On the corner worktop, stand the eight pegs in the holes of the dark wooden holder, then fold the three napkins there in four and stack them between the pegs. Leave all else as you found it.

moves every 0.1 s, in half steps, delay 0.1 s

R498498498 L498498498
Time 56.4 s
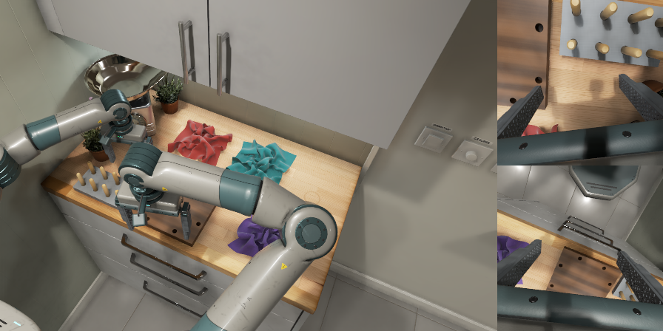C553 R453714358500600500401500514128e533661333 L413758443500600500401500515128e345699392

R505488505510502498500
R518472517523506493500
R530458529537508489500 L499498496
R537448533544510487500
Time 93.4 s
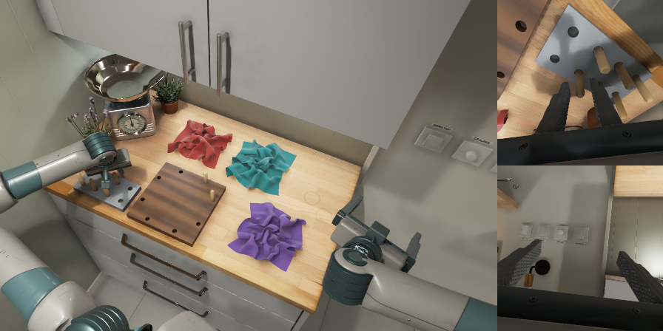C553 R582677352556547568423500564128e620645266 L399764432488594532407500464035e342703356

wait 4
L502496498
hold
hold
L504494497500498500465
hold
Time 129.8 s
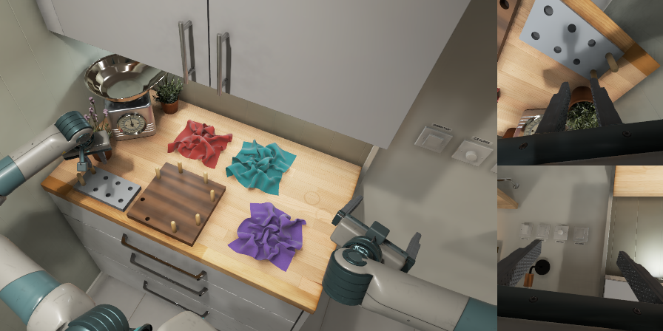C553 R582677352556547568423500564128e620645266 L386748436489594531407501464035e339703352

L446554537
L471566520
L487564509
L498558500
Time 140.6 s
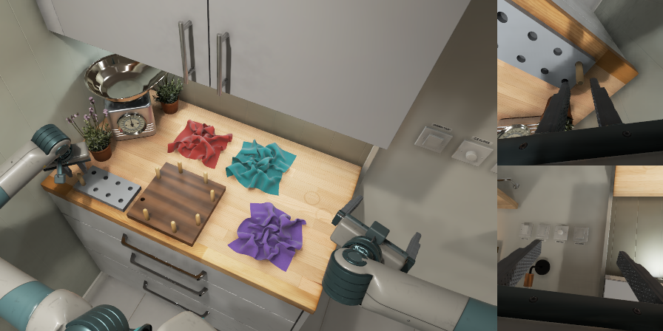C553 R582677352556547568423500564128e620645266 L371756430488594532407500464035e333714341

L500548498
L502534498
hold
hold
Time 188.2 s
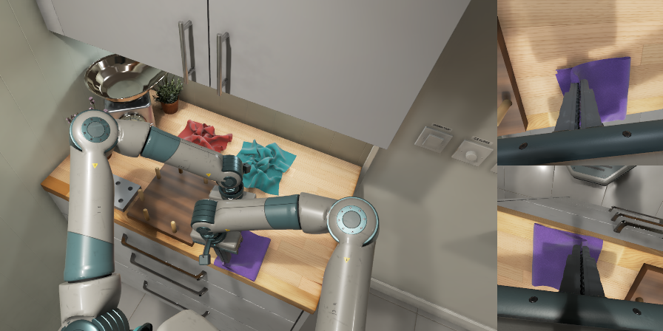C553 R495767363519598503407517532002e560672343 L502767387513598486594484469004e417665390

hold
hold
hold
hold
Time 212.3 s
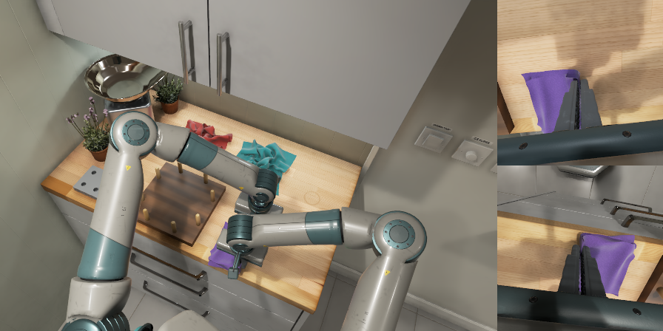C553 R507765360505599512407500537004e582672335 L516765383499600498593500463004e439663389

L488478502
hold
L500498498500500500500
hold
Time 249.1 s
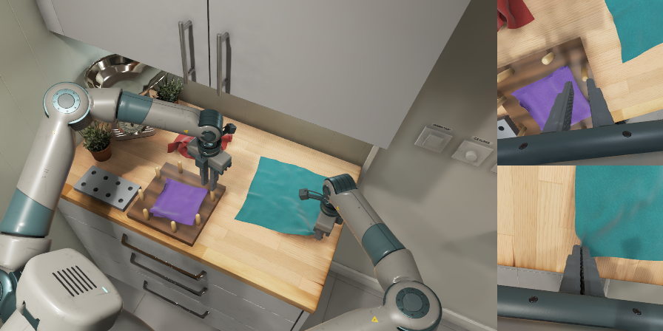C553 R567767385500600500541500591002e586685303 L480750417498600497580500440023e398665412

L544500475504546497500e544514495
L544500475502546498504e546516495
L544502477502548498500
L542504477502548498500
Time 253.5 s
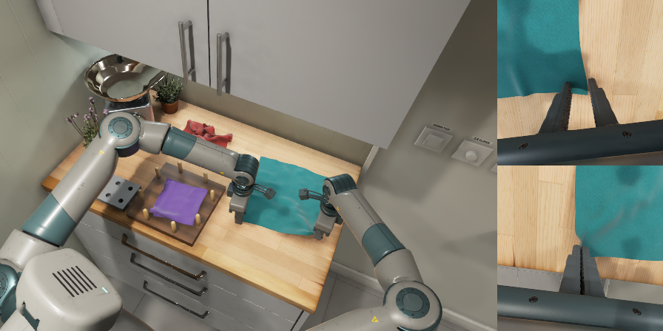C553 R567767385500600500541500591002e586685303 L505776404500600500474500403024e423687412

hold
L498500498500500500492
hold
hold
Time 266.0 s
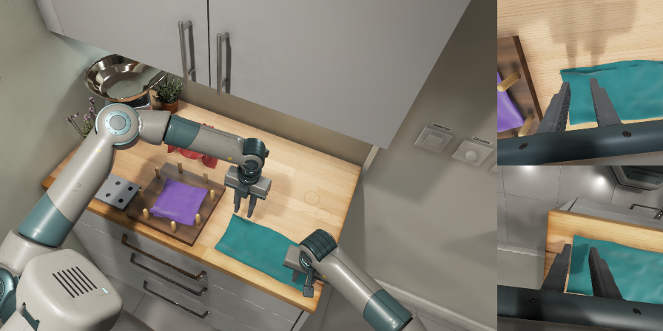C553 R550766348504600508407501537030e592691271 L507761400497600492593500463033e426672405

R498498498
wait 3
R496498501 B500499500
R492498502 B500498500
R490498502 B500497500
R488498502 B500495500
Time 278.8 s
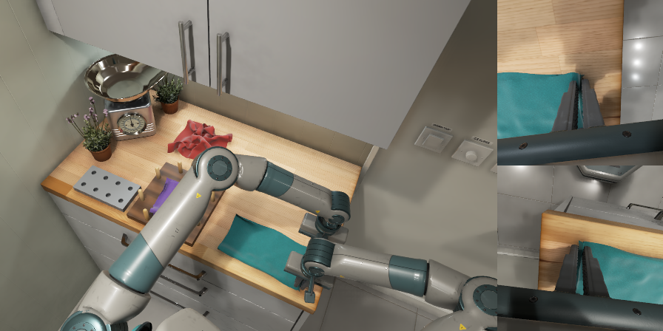C553 R551776348499600510407496537009e623683306 L561776372493600494593504463008e486679380

R500502498500500498495
hold
hold
hold
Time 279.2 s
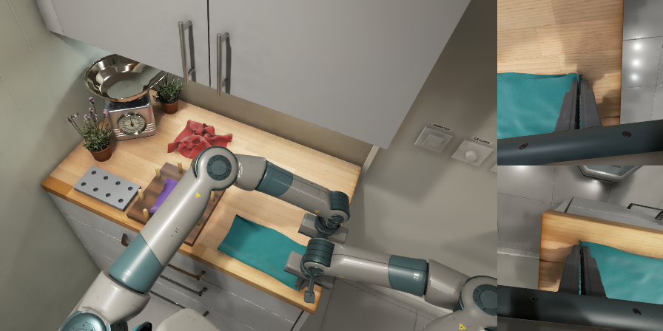C553 R551775348500600510407496537004e623683306 L561776372494600494593503463004e485679380

R498502500500500500490
hold
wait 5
R492492502 L490490502
R485480505 L485480505
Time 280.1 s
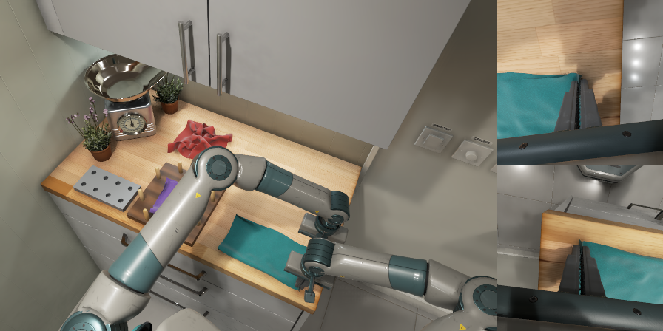C553 R551775349500600510407496537003e623683306 L561776372494600494593503463004e485679380

R479470508e482474512 L477470509
R473464509e478472514 L473464509
R471462510 L469460510
R468460512 L467458510
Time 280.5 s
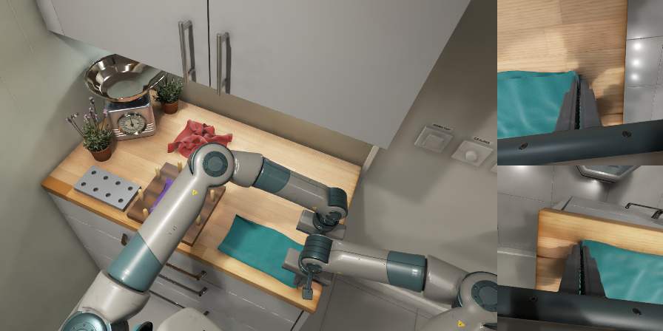C553 R549772350500600510407496537003e621680307 L559772373494600493593503463004e482676381

R460454516502502498500 L460454516502502498500
R451448522 L451448522
R445442523503504495500 L444444525504504497500
R442440526 L440442526504502497500
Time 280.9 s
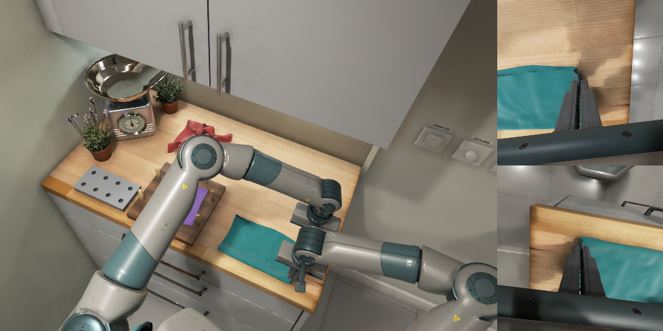C553 R544766352501599510407497537003e616675311 L553766375495600494593503462004e475671383

R442440526503502495500e443454534 L440440526503502495500
R442442526503502495500e441454532 L442440526503502495500
R444442525 L442440526503504495500
R444442525503502495500 L443442523504504497500
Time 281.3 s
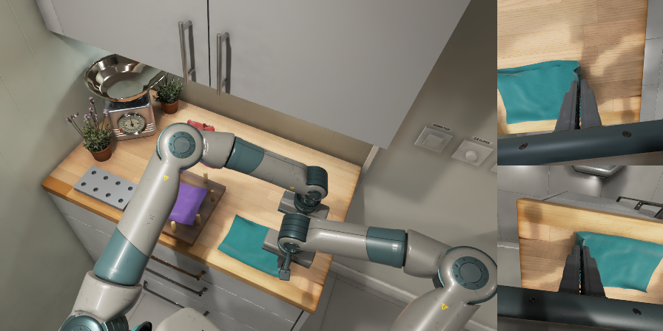C553 R535756356503599511408498539003e608668316 L544756380497600496592501461004e464664385

R449448522 L449448522504502497500
R459456518502504498500 L458456516
R474472511 L471470510
R487484505
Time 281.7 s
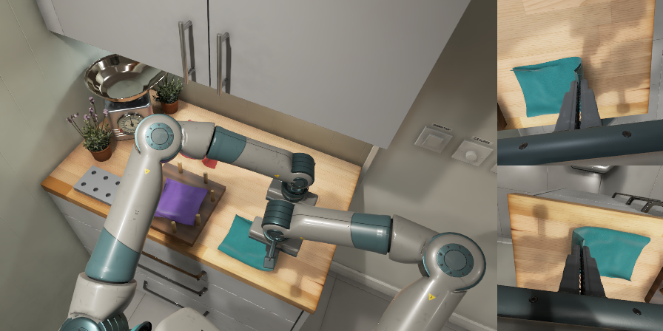C553 R527748360505599512408500540003e599662320 L536748384499600498592500460004e454660386

hold
hold
hold
hold
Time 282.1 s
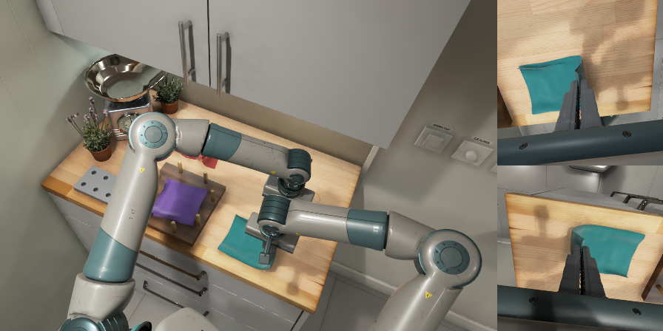C553 R525746361505599512409500541003e597661321 L534746384499600498592500460004e452659386

R498498498
hold
hold
L502500498
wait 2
L500498498
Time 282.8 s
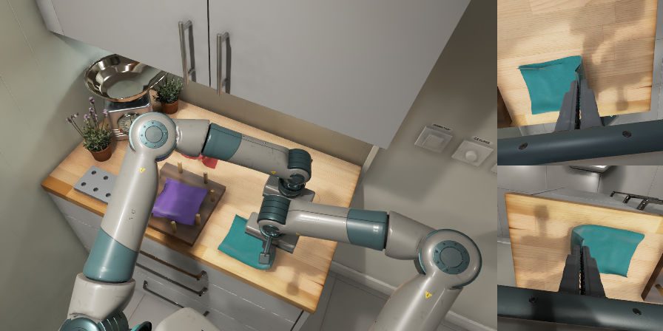C553 R525746361505599513409500541003e597661321 L535746384499600498592500460004e452659386

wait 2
R485504505 L483504505
R468510512498500500500 L470510514498502500500e476508511
R455518519496500499500 L457520521496502499500e460514516
R451524522495500497500 L455528521495502495500
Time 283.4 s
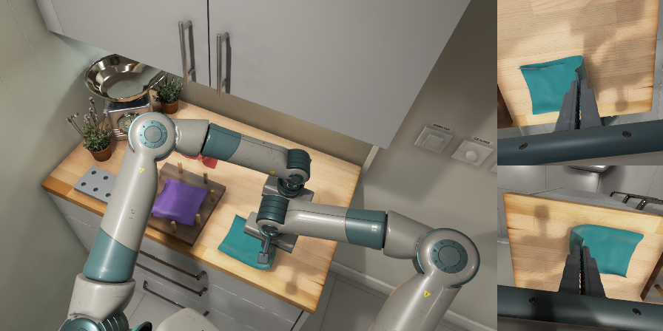C553 R524747362505599512409500541003e596661322 L533747385499600498592500460004e451659386

R455532521495500495500 L457534519495500493500
R459536518496500493500e439514545 L460536516494500491500
R460538516496502491500 L460538516494500491500
R462540516496502489500 L462538516494500491500
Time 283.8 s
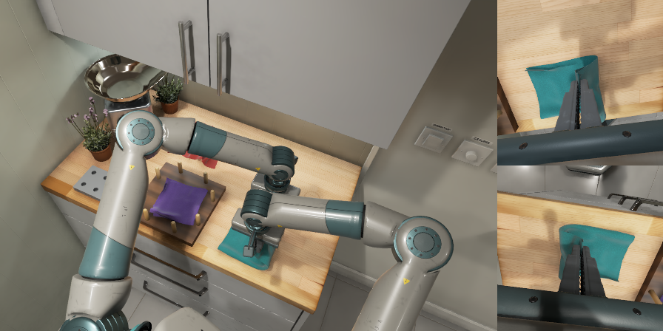C553 R516752366508599509409503541003e588664329 L526752389502600495591496460004e443662389

R460540516494502489500 L462538516494502491500
R462540516494502489500 L462540516494500489500
R462540516494502489500 L462540514494500489500
R462540516494502491500 L462540516494500489500
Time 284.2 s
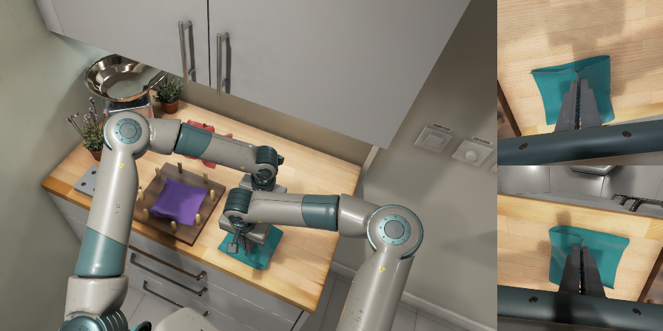C553 R510758369514599506410510541003e577666336 L521758392507599491591490459004e434667393

R462540516494502491500 L462538514494502489500
R464540515494500491500 L464540513494502491500
R464540515494500489500 L464538515494502491500
R462540516496500489500 L464538515494500491500
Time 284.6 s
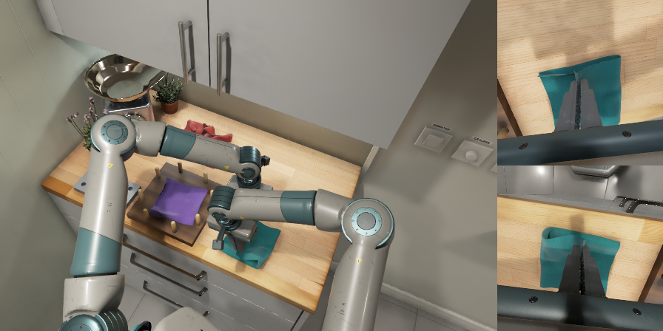C553 R504765372519598502411516542003e567671342 L514765394513598488590483459004e425673395

R464538515496502491500 L466536513494500491500
R470532512496502491500 L470532512494500491500
R479522508 L479522506
hold
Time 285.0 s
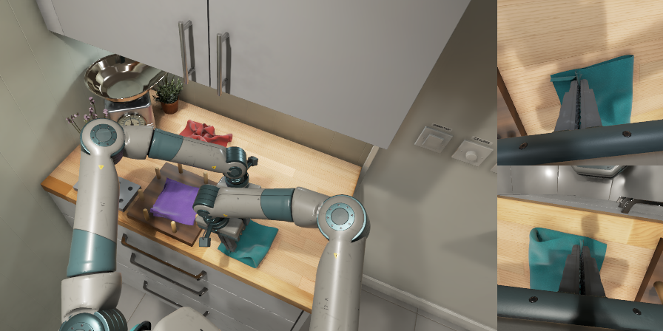C553 R498771374524597498412523542003e556676346 L509771397518597485589478460004e416680397

L498504498
hold
hold
hold
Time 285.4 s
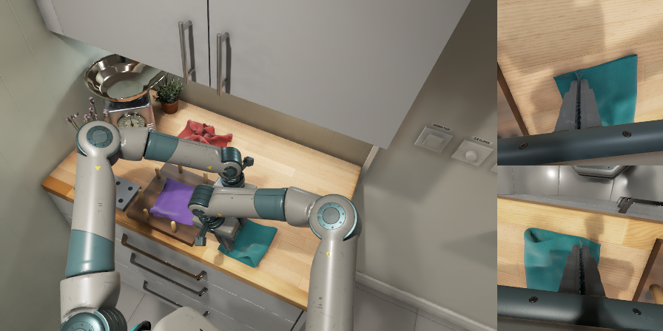C553 R497773375526597498412524542003e554677347 L508773398519597484588476460004e414682397

hold
Re498500500
R503498495
hold
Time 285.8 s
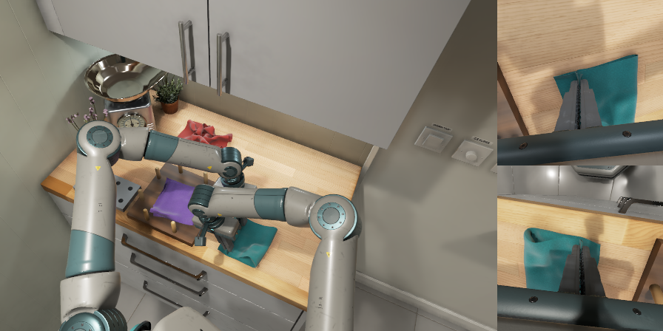C553 R497773375526597498412524542003e554677347 L507773398519597484588476460004e414682397

L502498498
R504498497
hold
hold
R502498498500500500517 L502496498500500500516
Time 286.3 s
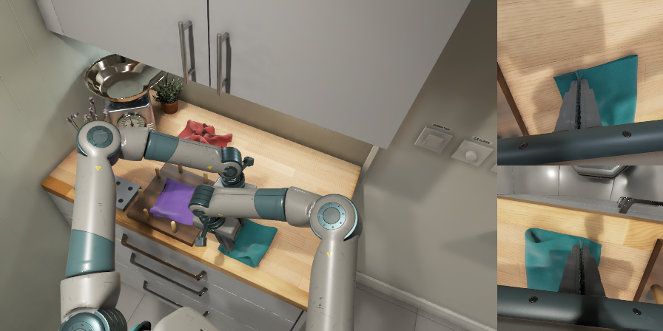C553 R497773375526597498412524542003e554677347 L508773398519597484588476460004e414682397

hold
hold
L502498498
hold
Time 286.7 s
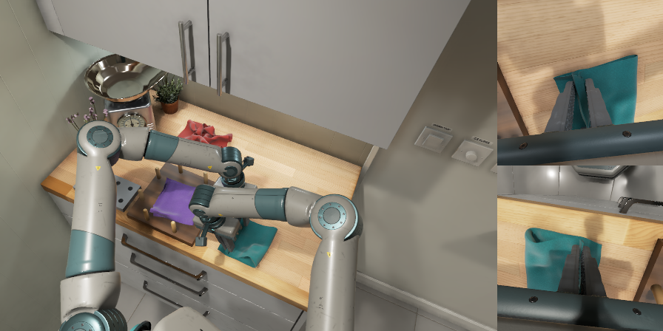C553 R497773375526597498412524542018e554677347 L508773398519597484588476460020e414682397

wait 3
R488498502503500506500 L488498502503500504500
R477498507504500509500 L477498507504500509500
R466498513507500515500 L466498513507500513500
R462498514507498515500 L464498513507500517500
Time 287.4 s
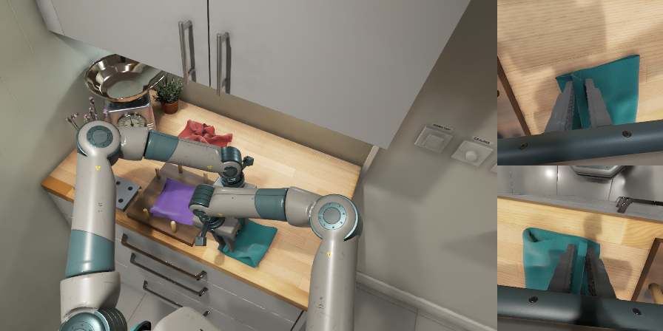C553 R496773375524597498412522542020e554677347 L506773398518597484589478460020e414681397

R462498516507498517500 L462498514507500517500
R464494513507498517505 L464494513508502519506e513474493
R473480509510500518500 L471480510510502518500e519468492
R483464505510500518505 L483462505510502518504e529462490
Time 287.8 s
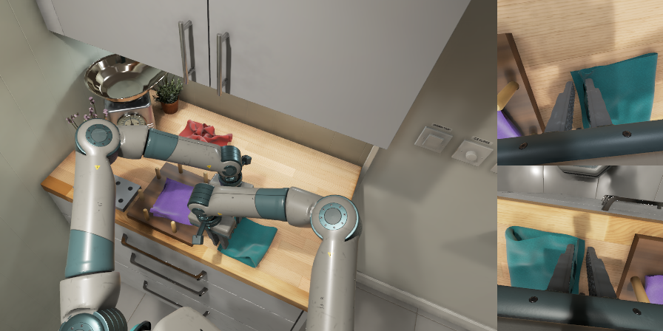C553 R490773378516599502410513542025e555678347 L500773401509599488590487459026e415678396

R496448499509500517500 L494448499509500517500e532458488
R501444496507500515500 L502444498507500515500
R503456495 L503456495
hold
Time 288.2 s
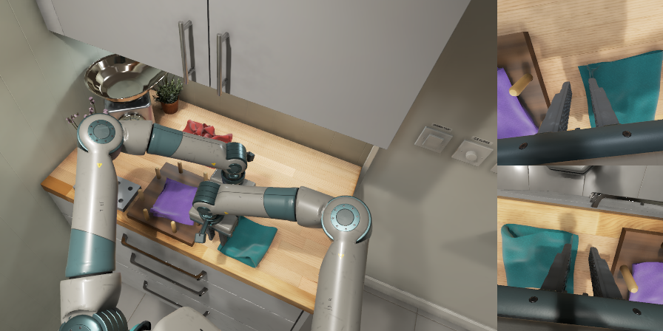C553 R488766379507600507409503542030e560675345 L498766402500600493591497458030e419672394

hold
R500498498500498502500 L500496498500500502500
hold
hold
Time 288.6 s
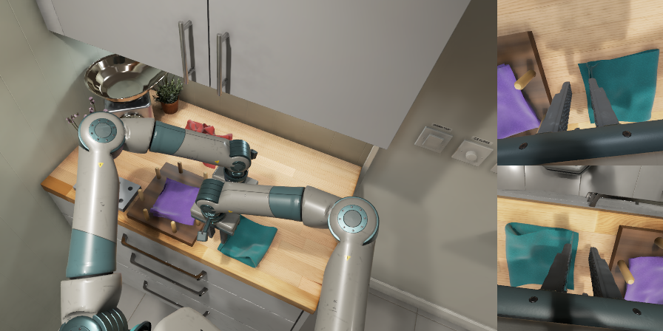C553 R488763379504600508409501542030e562674344 L498763402498600493591499458030e420670393

R502498498500500500500
R502498498
R509498494e506496497 L509498494
R526496487 L526498489
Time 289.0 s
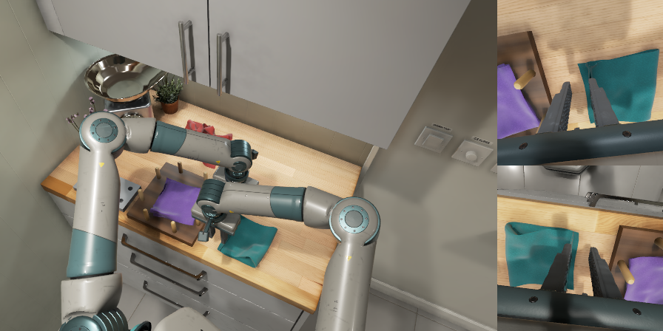C553 R488763379504600508409500542030e562674344 L499763402497600494591500458030e421669393

R550494476 L553496477
R575492467 L577494468502500500500
R594492459502500500500 L594492461
R603492455 L604492457
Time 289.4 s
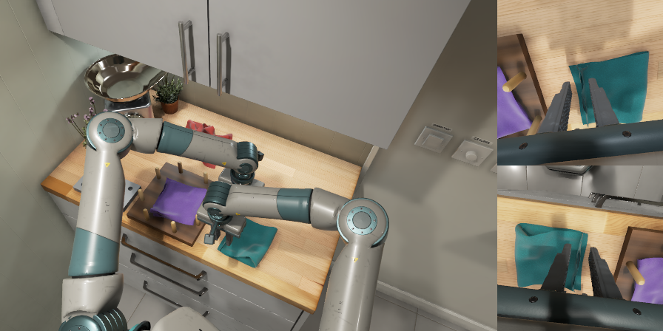C553 R494763376504600508409500542030e568672342 L504763399497600494591500458030e426669394

R605492453e597486452 L608492456502500500503
R603492455 L606492457
R592500460 L596500461502500498500
R575514465500502500500 L577514467502500498500e580510490
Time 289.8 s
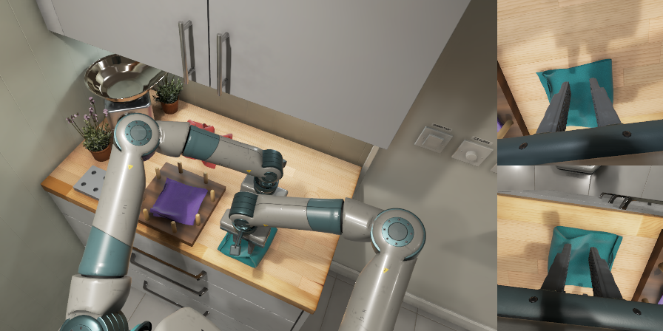C553 R510762370504599509409500542030e583670335 L521762393497600495591501458033e442668392

R552528475 L554528475
R529538484 L532536486
R513538491500500498500 L515538493
R503534495 L504534497
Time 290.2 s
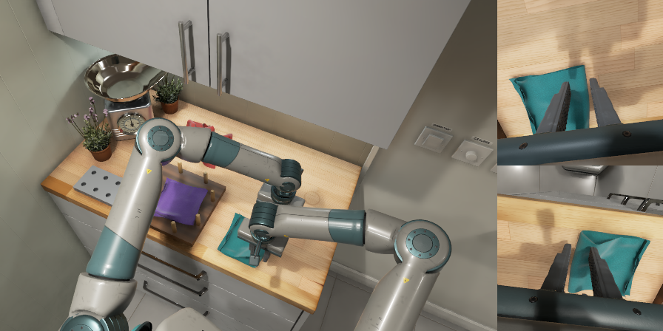C553 R521765365504599509409499542030e593672330 L532765389497600495591500458033e453670391

R500528498 L500528498
R500522498 L500522498
R500522498 L500522498
R500522498 L500522498
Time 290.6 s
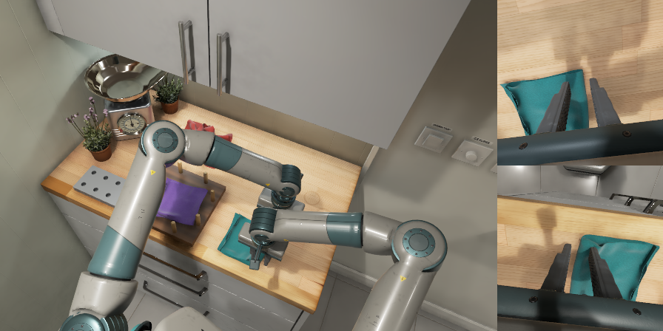C553 R521770365504599509409500542030e593675331 L532771389498600495591500458033e454672392

R500522498 L500522498
R500522498 L500522498
R500518498 L500516498
L498510498
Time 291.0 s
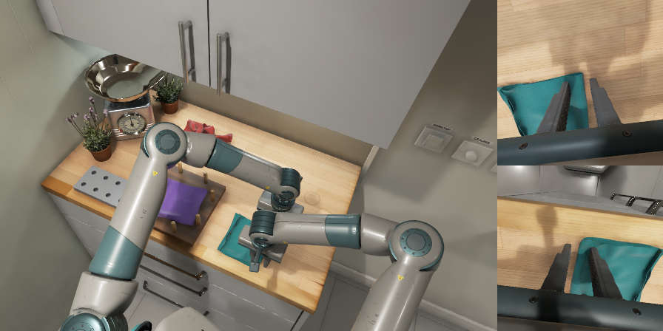C553 R521774365504599509409500542030e593677333 L532774389498600495591500458033e455675393

hold
hold
hold
R496504499500500500494 L496502499500500500494
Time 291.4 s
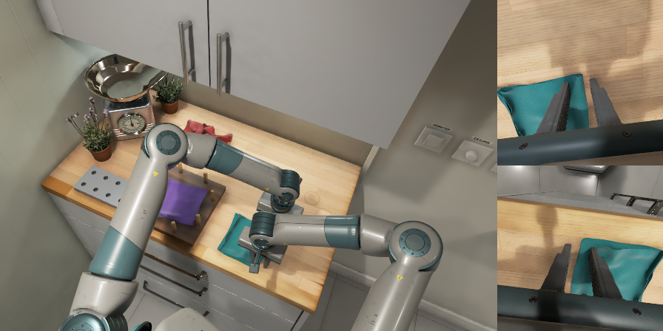C553 R521775365504599509409500542030e593678333 L532775389498600495591500458033e455675393

R492504502500500500487 L494502499500500500488
R490502502 L492502502
R490502502500500500491 L490502502500500500493
R490502502500500500492e487498507 L490502502
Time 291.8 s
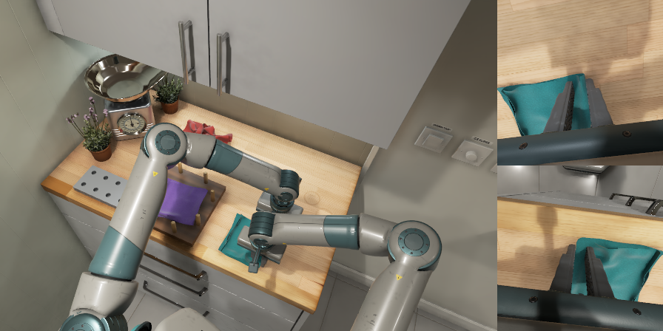C553 R520775365504599509409500542017e593678333 L532775389498600496591500458021e455675393

R489504504500500500495e487500507 L488502502500500500495
L489502504
R490504502 L489502504500500500495
L491502504500500500495
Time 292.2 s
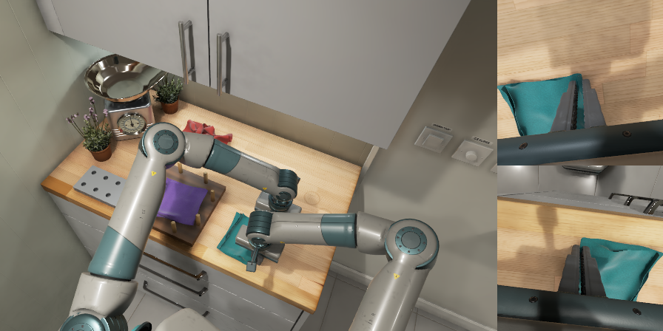C553 R519775366504599510409500542004e591677334 L531775389498600496591500458010e453675393

L491502504
hold
L494502501
hold
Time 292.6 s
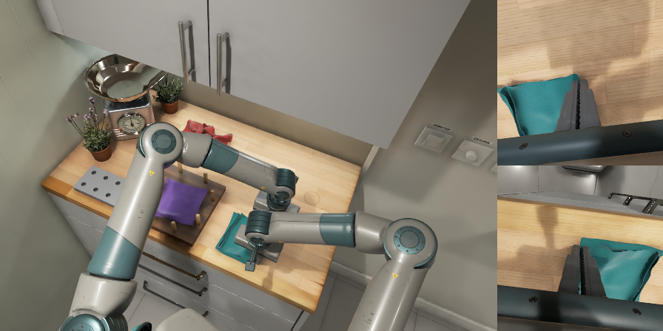C553 R519775366504599510409500542004e590677334 L530775390498600496591500458002e452675393

hold
R498506498
R496504499 L496500501
R490494500 L490490502
R482480503502498498500 L483476505500498500500
R476466505 L477462507502498500500
R473456507 L473452505
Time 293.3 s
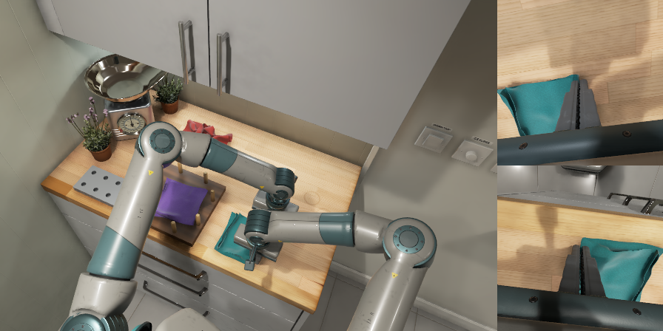C553 R518774367504599510409500542003e589677334 L529775390498600496591500458002e451675393

R473450505504498499500 L472450503504498499500
R473448505 L473450505
R473448507504498499500 L475450507504498499500e470468492
R473452507 L475452507
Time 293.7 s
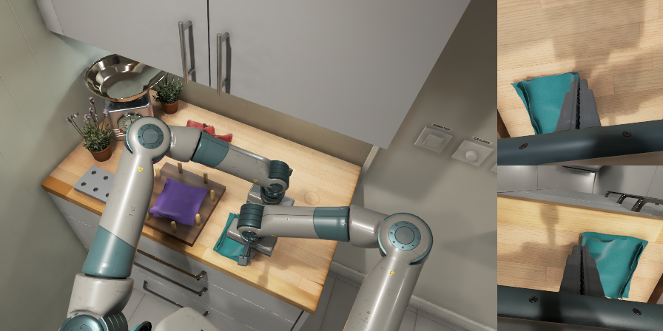C553 R513767368505599511409500541002e586672335 L524767392499600497591500459002e445670393

R478464504 L481462506
hold
L496490499
hold
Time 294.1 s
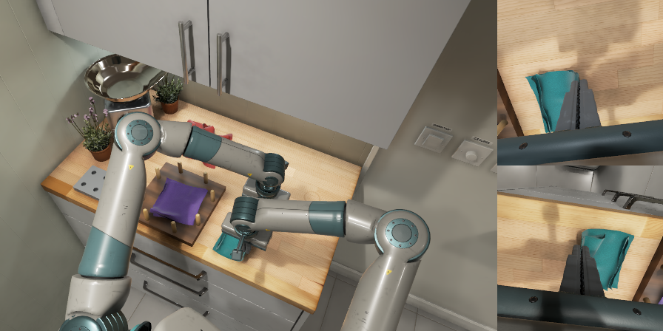C553 R510761369506599512409500541002e583669335 L521761393499600498591500459002e441666391

hold
R500498498502500500500
R498496498 L497496496
R489482498 L489482498502500500500
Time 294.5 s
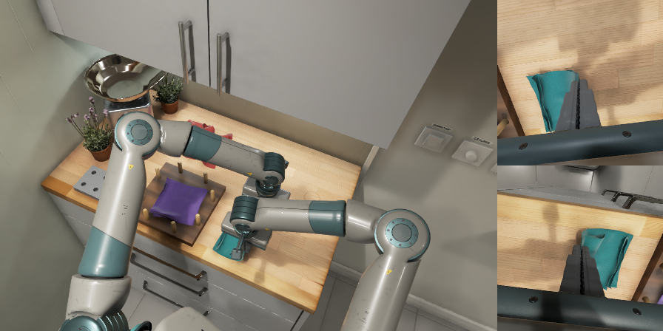C553 R510761369506599512409500541002e583669335 L521761393499600498591500459002e441665391

R478464500502500500500 L477464498504500497500
R467448500504500499500 L467448500
R462440501504500497500e465464497 L459440500504500497500
R459438500506500497500e462460495 L459438500504500499500
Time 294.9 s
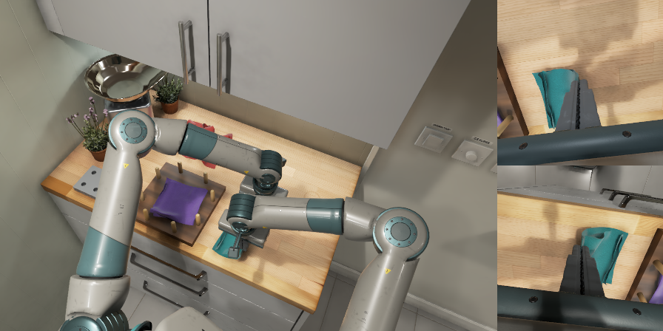C553 R507757370506599513409500541002e580666334 L518757393500600499591500460002e437663390

R462438501e462462495 L460438502504500499500
R465436499504500499500 L464436501504500499500
R467434498504500499500 L465436499504500499500
R469430498504500499500 L469432496504500499500
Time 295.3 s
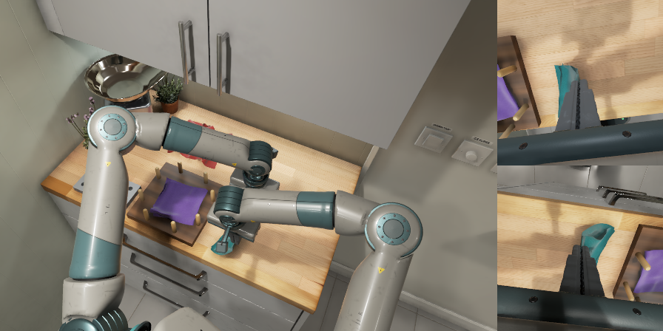C553 R501747370507599516409500541002e574660333 L512747394501600502591500460002e429658388

R473428495504500499500 L473428495504500499500
R476424494504500497500 L476422494504500499500
R480420492 L480420494504500499500e475466474
R484420491504500497500 L482418491504500499500e479466474
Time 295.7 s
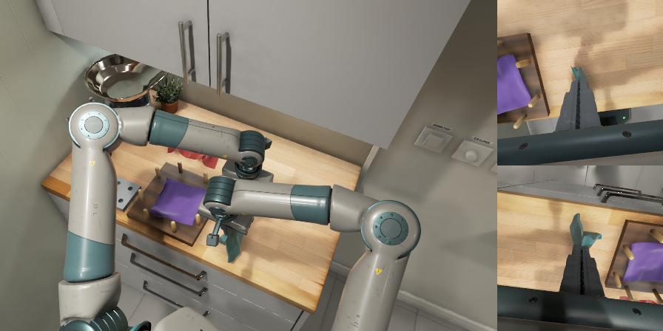C553 R496736370508598518409500541002e570654331 L507736394502600504591500459002e423653385

R486418491504500499500 L486418491e480466473
R490426490504500499500 L488424490504500499500
R492434491504500499500 L490436492
R496456493e493478485 L493456493
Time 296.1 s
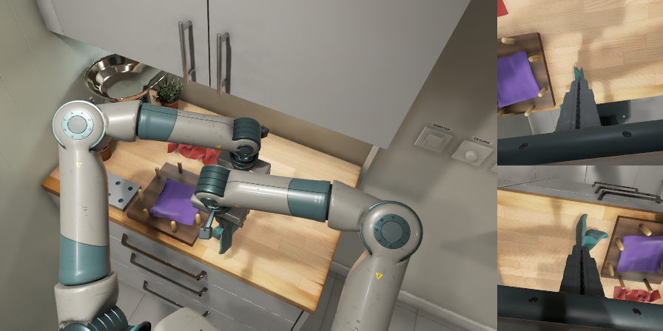C553 R494724369509598519409500541002e567648328 L505724393503600506591500459002e419647380

R497474496
hold
hold
hold
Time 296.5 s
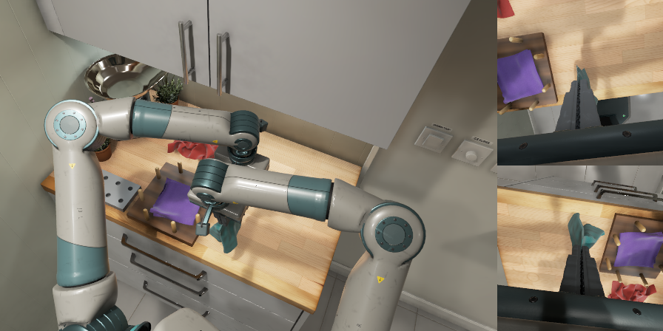C553 R493718369509597520409500541002e566645326 L503719392503600506591500459002e417645379

hold
hold
hold
R501498496
